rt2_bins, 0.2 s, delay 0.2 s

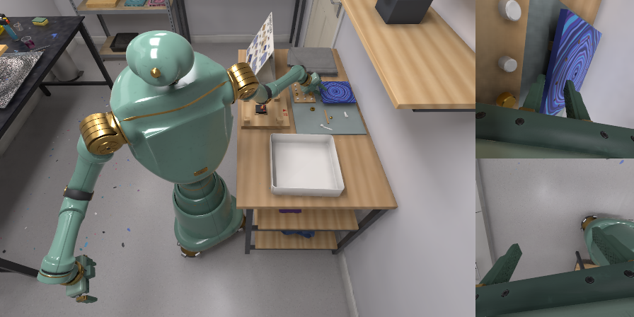R 299 -504 842, 0 -1 -100, -98 17 0, 110. L -62 849 843, 38 72 -59, 30 51 81, 30. Base. Camera 697 -130 1797, -51 28 -82, 50 87 -2

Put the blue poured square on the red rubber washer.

0 128 128 128 128 128 128 0 128 128 128 128 128 128 185 128 128 128
